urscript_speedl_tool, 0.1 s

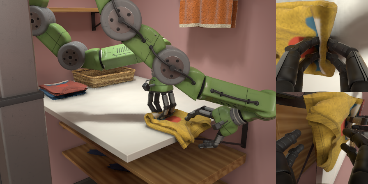R 203 391 895, -64 54 55, -41 -84 35, 85, tips 18 -50 146, 18 50 147, -18 51 147, -18 -50 147. L 87 368 987, 6 100 -6, -71 9 69, 2, tips 18 8 146, 18 -9 146, -18 -9 145, -18 10 147. Base. Camera 1193, 0 27 96, 100 1 0

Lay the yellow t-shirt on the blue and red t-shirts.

speedl(in_tool([-0.002, 0.013, 0.023, 0.00, 0.00, 0.00]), a=5) # right
rq_move(84) # right
set_thumb([0.000, 0.000, 0.000]) # right
set_index([0.000, 0.000, 0.000]) # right
set_middle([0.000, 0.000, 0.000]) # right
set_ring([0.000, 0.000, 0.000]) # right
speedl(in_tool([0.000, 0.000, 0.000, 0.00, 0.00, 0.00]), a=5) # left
rq_move(255) # left
set_thumb([0.000, 0.000, 0.000]) # left
set_index([0.000, 0.000, 0.000]) # left
set_middle([0.000, 0.000, 0.000]) # left
set_ring([0.000, 0.000, 0.000]) # left
set_base([0.000, 0.000, 0.00])
